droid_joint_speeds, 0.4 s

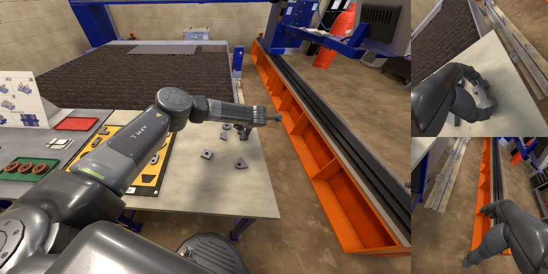R joints 45 114 -37 132 89 -52 33, 333 -401 1062, 0 0 -100, 100 0 0, 96, tips 15 -12 123, 21 106 124, 4 106 125, -13 107 122, -28 104 102. L joints 91 3 -110 62 60 -70 94, 622 20 879, 0 0 -100, -91 -41 0, 56, tips 15 -11 125, 24 -82 125, 6 -82 126, -10 -40 65, -21 -39 58. Torso joints 301. Base. Head 20 45. Camera 84 25 1392, 64 24 -73, 34 -94 -1

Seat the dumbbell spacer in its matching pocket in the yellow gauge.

[0.00, 0.00, 0.00, 0.00, 0.00, 0.00, 0.00, 0.00, 0.000, 0.000, 0.000, 0.000, 0.000, 0.000, 0.000, 0.000, 0.000, 0.000, 0.000, 0.000, 0.000, 0.000, 0.000, 0.03, 0.01, 0.02, 0.03, 0.02, -0.03, -0.01, 0.58, 0.002, -0.007, -0.002, 0.001, 0.012, -0.002, 0.000, 0.010, -0.003, 0.000, 0.000, -0.006, 0.001, 0.000, -0.003, 0.000, 0.000, 0.000, 0.000, 0.00, 0.00]
